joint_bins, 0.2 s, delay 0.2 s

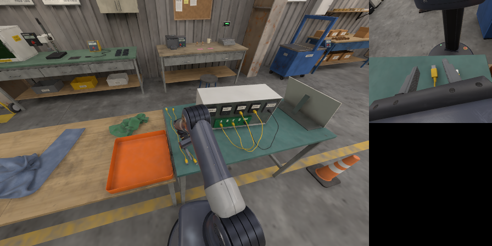R joints -19 70 62 -10 102 -9, 433 89 60, -70 -43 -57, -52 85 0, 53. Torso joints 591. Base. Head 0 45. Camera 23 154 760, 71 0 -70, 0 -100 0

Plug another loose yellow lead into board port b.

128 130 128 128 127 128 129 128 128 128 128 128 128
